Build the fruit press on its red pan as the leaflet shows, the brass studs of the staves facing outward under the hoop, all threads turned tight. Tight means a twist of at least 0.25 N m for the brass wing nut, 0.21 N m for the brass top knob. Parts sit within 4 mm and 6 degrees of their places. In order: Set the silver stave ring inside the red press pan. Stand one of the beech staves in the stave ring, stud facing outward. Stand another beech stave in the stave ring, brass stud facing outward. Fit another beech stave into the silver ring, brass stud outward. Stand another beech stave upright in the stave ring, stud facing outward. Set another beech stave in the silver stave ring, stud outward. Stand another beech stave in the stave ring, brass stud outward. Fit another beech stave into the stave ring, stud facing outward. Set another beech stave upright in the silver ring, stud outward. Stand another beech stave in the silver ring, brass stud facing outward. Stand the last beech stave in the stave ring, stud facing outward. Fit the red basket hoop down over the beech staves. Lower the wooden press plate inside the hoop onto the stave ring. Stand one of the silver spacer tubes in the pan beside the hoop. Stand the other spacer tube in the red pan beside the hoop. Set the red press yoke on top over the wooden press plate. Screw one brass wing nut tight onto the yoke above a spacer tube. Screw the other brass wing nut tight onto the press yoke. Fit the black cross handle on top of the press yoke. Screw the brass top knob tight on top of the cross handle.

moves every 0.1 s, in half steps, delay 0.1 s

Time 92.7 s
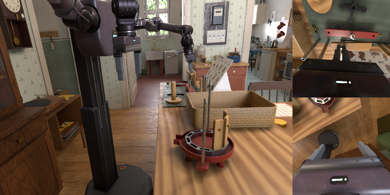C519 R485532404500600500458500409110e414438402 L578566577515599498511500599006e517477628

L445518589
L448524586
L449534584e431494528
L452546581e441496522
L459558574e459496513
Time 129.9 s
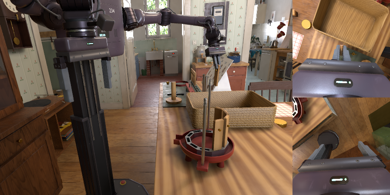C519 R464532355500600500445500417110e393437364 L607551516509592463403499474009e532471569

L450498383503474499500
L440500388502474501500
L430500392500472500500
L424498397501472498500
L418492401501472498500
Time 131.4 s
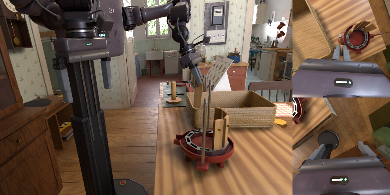C519 R464532354500600500445500417110e393437364 L554551429535591479444502417009e549464512

L476528383495484496500
L482532383495484496500
L487534387497486497500
L492532404497488497500
L495530424497490497500
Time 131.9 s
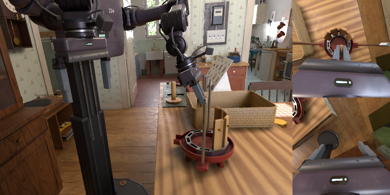C519 R463532354500600500445500417110e393437364 L547561393540590483459501409009e533474471

L499526455
L502522482
L503512499
L502502505498500499500
hold
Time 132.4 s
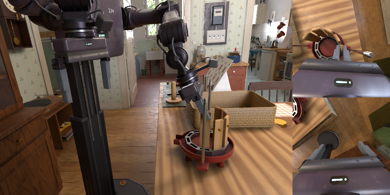C519 R463532354500600500445500417110e393437364 L546567383542589483462501408009e527479464

hold
hold
hold
L500498506
L501500509
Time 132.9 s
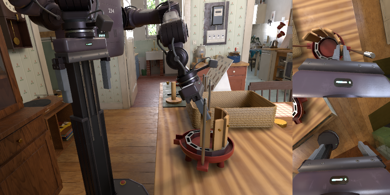C519 R463532354500600500445500417110e393437364 L547567383542589483462500407009e527479464

L501500509
hold
hold
hold
L499504504
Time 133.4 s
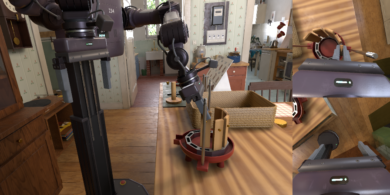C519 R463532354500600500445500417110e393437364 L547567384542589483462500407009e527479465

L499510504
L499512504
L499510504
L499508504
L499506504
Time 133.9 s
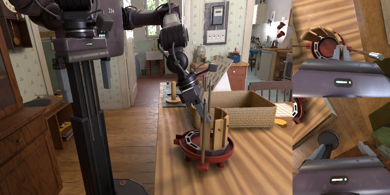C519 R464532354500600500445500417110e393437364 L547570384542589483462500407009e527480465

L499504504
hold
hold
hold
L499506504
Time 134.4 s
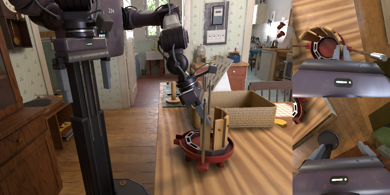C519 R463532354500600500445500417110e393437364 L547571384542589483462500407009e527481464

L499514504
L499518504
L499516504
L499508504
hold
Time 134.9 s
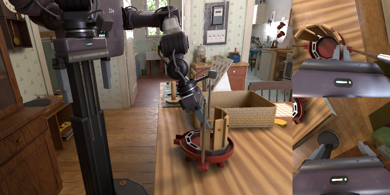C519 R463532354500600500445500417110e393437364 L547575384542589483462500407009e526483464

hold
hold
hold
hold
hold
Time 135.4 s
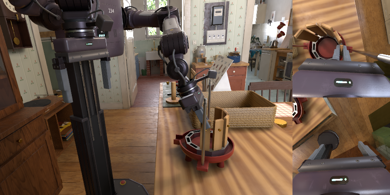C519 R463532354500600500445500417110e393437364 L547575384542589483462500407009e526483464

L499500504500500500519
hold
hold
hold
hold
hold
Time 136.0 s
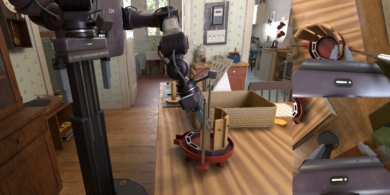C519 R463532354500600500445500417110e393437364 L547576384542589483462500407027e526484464

L499490504
L498474506
L501462509
L508458513
L518460528502502501500
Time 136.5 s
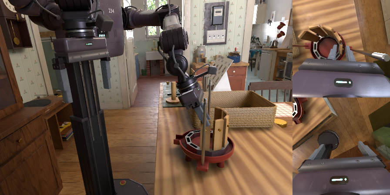C519 R463532354500600500445500417110e393437364 L547571384542589483462500407028e527481465

L534458548506508502500
L550456569508514503500
L561454585508516503500
L566454596509516503500
L565456599509516503500
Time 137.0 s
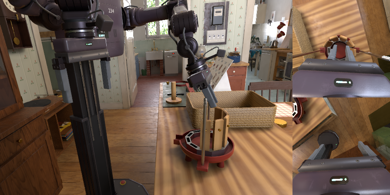C519 R464532354500600500445500417110e393437364 L558559398540590484454504411028e539472480

L562460600509518503500
L561466604511518504500
L557476607511520504500e517474589
L555484613511522504500
L550494615513526507500
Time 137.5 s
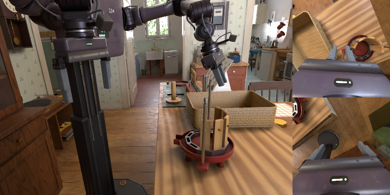C519 R463532354500600500445500417110e393437364 L576550426534593486439511422028e548463507

L545506618514528507500
L540514620513530507500
L534520620513532507500
L529524621513534507500
L527524620514534507500e484502562
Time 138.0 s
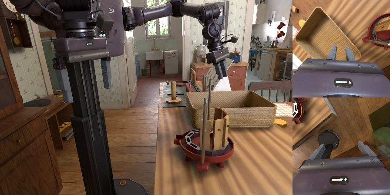C519 R464532355500600500445500417110e393437364 L589552459525596489419515443028e548463533

L527522622513534507500e482500555
L527520622512536508500
L525518621512536508500
L527514622510534508500e483520543
L527514622507532509500
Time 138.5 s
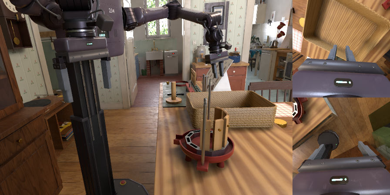C519 R464532355500600500445500417110e393437364 L597558492515599494404513475028e543464551

L524514623507530509500
L525512621506528506500
L525510621506526506500
L525510621506526506500
L523510621504524506500
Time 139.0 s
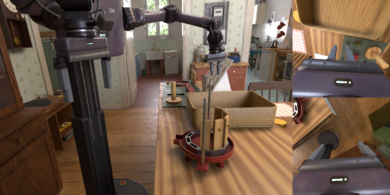C519 R464532355500600500445500417110e393437364 L605562526506600497400506503028e538468560

L521510614504522506500
L517510602504520506500
L512508581503514503500
L506504555
L502498530500502500500
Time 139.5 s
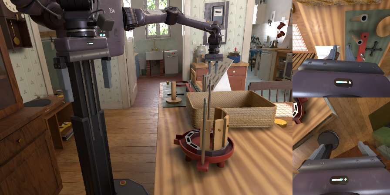C519 R464532355500600500445500417110e393437364 L611566556500600500402500522028e540471557

L498496512
hold
L496498499
hold
hold
hold
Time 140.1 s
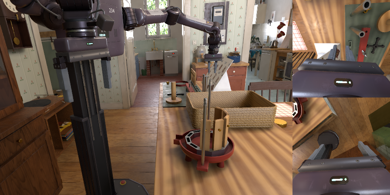C519 R464532355500600500445500417110e393437364 L612566560500600500403500523028e541470555

L493496495
hold
hold
hold
hold
B498504501
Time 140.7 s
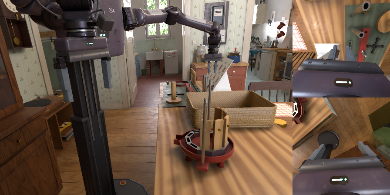C519 R464532355500600500445500417110e393437364 L612566559500600500403500523028e541470556

L496498499 B495512505
B490523510
B485534514
B481542518
B478548520
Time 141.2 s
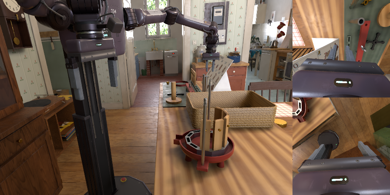C519 R468533364500600501447501415110e398437373 L611565572500600500402500520028e540470569

B477550521
B477550521
B478547521
B481543518
B484536515
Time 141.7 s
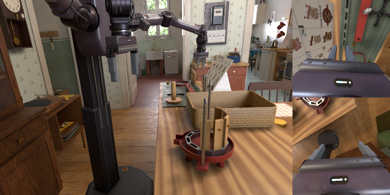C519 R482532400500600499454499411110e411437400 L608566619500600499401500512028e537470607

B488527511
B493516508
hold
hold
hold
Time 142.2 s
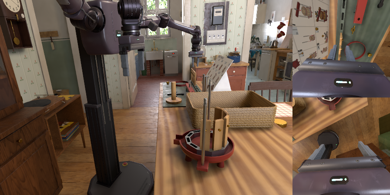C519 R488532416500600499458499409110e417437413 L604566639500600499400500508028e534470625

hold
hold
hold
hold
hold
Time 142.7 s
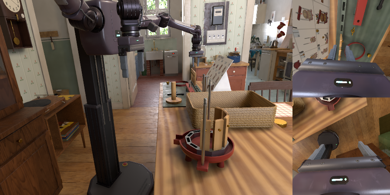C519 R487532414500600500458500409110e416437413 L604566638500600500400500509028e534470624

hold
hold
L496508499
L497524503
R497498503 L496542505
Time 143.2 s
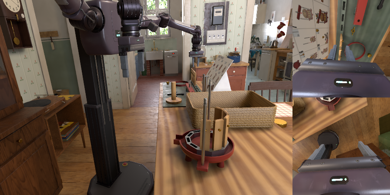C519 R487532414500600500458500409110e416437413 L604567638500600500400500509028e535471624

L498554506
L497554503
L498548499
L496536499
L496526499
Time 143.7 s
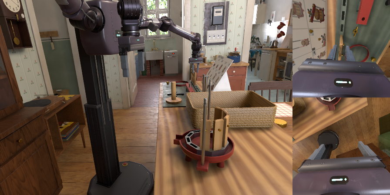C519 R488532415500600500458500409110e417437413 L605581639499600500400499509028e538478620

L496512499
hold
hold
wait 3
L496496501
hold
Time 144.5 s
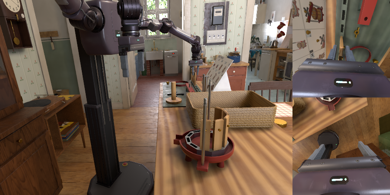C519 R487532415500600500458500409110e416437413 L605584639500600500400500509028e538480619

hold
hold
L498496499500500500472
hold
hold
hold
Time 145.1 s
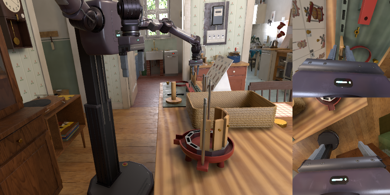C519 R487532415500600500458500409110e416437413 L605584639500600499400500509028e538480619

hold
hold
L494490498
L494474498
L493464489
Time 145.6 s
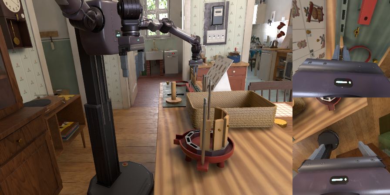C519 R487532415500600500458500409110e416437413 L605584639500600500400500509009e538480620

L490462473
L486464449500496500500
L481466423500494500500
L476466400500492500500
L474466389500492500500
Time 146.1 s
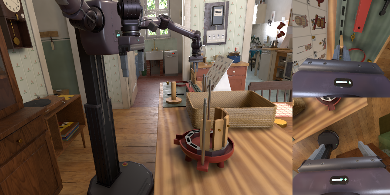C519 R487532415500600500458500409110e416437413 L602574626500600500400500505009e533471627

L472464382500492500500
L472464382499490502500
L471466384497488501500
L469466383498486499500
L467468384500478500500
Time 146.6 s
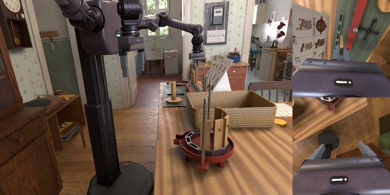C519 R487532415500600500458500409110e417437413 L595566597500600500400500497009e533469627

L460468386500468500500
L452468390500460500500e523486466
L447466392500456500500e524484462
L444468402498460499500e522484463
L445474415497464501500e520482461
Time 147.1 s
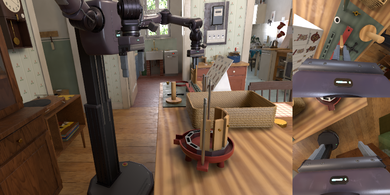C519 R487532414500600500458500409110e416437413 L584557565500600500406501466009e538466619

L456480433499474502500e518476462
L467486456500486500500e511474468
L481492476e507486481
L492496493
hold
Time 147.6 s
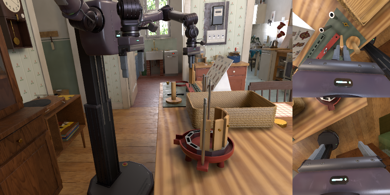C519 R487532414500600500458500409110e416437413 L573552549501600500415501448009e541460612

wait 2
L497498501
hold
L499500502
L499500504
hold
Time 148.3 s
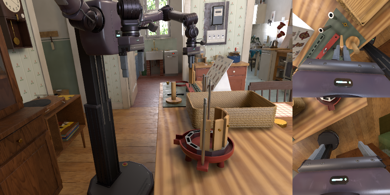C519 R487532414500600500458500409110e416437413 L573552549500600500414500448009e541460612

hold
hold
B501498496
B505493485
B510485470
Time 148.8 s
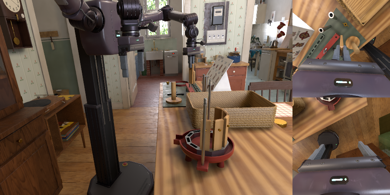C519 R486532414500600500457500410110e414437412 L573552548500600500414500449009e542460609

B514477455
B517471443
B519466435
B520465432
L494496504 B520466434
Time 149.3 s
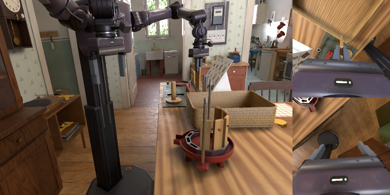C519 R466532391500600500442500419110e395437403 L575553507500600500406500465009e554460575

B518469439
B515473448
B511480459
B507488474
B503495490
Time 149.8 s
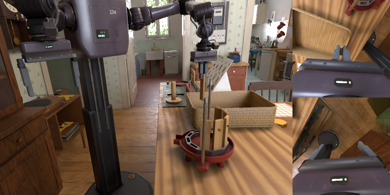C519 R433533369500600500425500433110e367437396 L565552459500600500401500486009e561460531

hold
hold
hold
hold
hold
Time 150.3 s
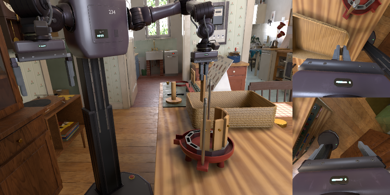C519 R431532369500600500424499435110e366437396 L565552457500600499401500488009e561460527

hold
hold
hold
hold
L491500488500496500500
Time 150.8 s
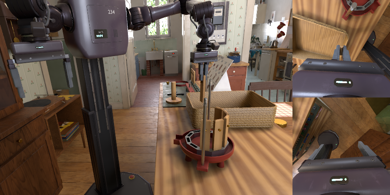C519 R431532368500600500424500435110e365437396 L564552456500600500401500488009e561460527

L480500467500488500500
L466498441500476500500
L455498418500466500500e491488412
L449506399500466500500e481488387
L450516389498472499500e473502380
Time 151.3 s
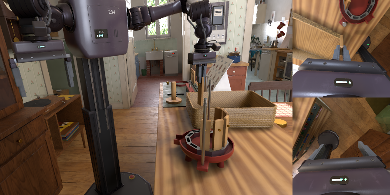C519 R431532368500600500424500435110e366437396 L556553441500600500405500468009e558459507

L453524386498480499500
L456526385498484499500
L460530386498486499500
L463530389498490499500
L467528401498492499500
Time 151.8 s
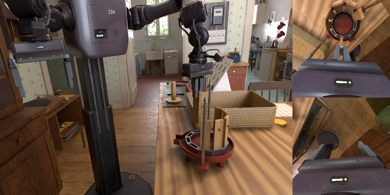C519 R431532368500600500424500435110e365437396 L545559411500600500412500452009e548464481

L473526420498492499500
L485526452
L495524479
L501512496
L502502505
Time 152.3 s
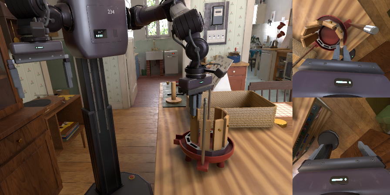C519 R430532368500600500424500435110e365437396 L538567391500600500415500447009e532473463

hold
hold
L496504505
L494510506
L495512507
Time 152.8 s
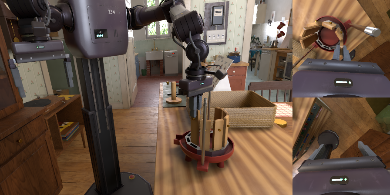C519 R431532368500600500424500435110e365437396 L538568391500600499415500448009e531474463

L500510506500498500500
L500510506
L498508506
hold
L501500504
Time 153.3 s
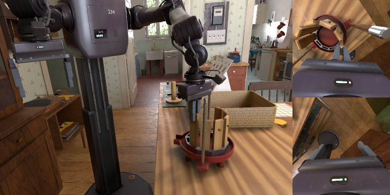C519 R431532368500600500424500435110e365437396 L537572392500600500415500447009e531476462

hold
hold
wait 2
L500498506
hold
L502498507
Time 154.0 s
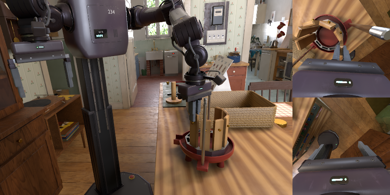C519 R431532368500600500424500435110e365437396 L538572392500600500415500447009e531476463

hold
hold
L500498506
L500502506
L500510506
L500518506
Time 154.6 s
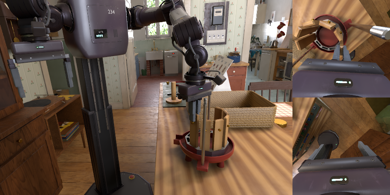C519 R431532368500600500424500435110e365437396 L538572392500600499415500447009e531476463

L500518506
L500512506
L500504506
hold
hold
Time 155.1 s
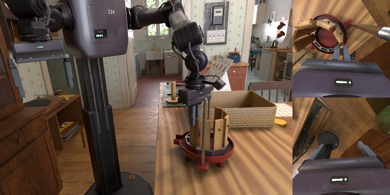C519 R431532368500600500424500435110e365437396 L538575392500600499415500447009e531478462

hold
L501502504500500500519
hold
hold
hold
hold
